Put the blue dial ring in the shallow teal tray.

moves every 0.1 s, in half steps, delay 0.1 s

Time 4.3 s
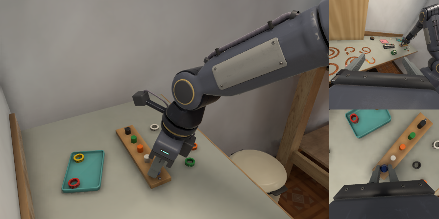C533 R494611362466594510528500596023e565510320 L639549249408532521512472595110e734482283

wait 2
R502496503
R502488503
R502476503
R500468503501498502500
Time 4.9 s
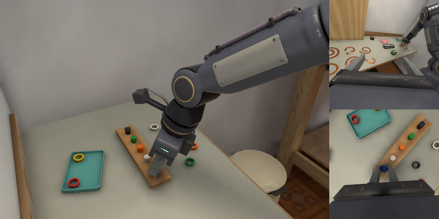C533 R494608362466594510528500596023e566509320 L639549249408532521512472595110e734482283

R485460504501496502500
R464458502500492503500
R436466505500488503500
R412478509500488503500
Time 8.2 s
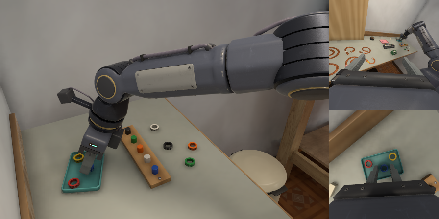C533 R456609366460592503507500600034e548531333 L639549249408532521512472595110e734482283

R522412499
R523426500
R518450501
R510478500
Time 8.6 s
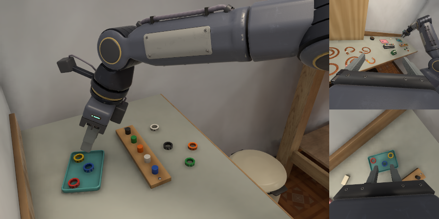C533 R460592365460592503508500600034e553520332 L639549249408532521512472595110e734482283

hold
hold
hold
hold
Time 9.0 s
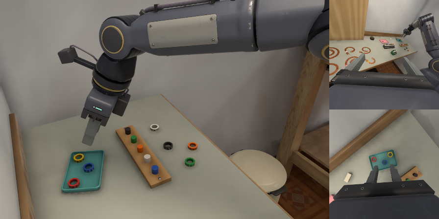C533 R461590365460592503508500600034e553520332 L639549249408532521512472595110e734482283

hold
hold
hold
hold
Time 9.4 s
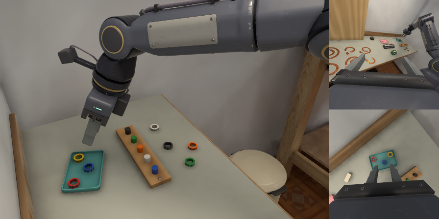C533 R461590365460592503508500600034e553520332 L639549249408532521512472595110e734482283

hold
hold
hold
hold
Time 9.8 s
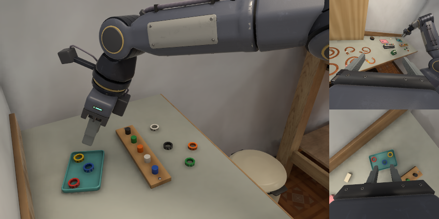C533 R461590365460592503508500600034e553520332 L639549249408532521512472595110e734482283

done
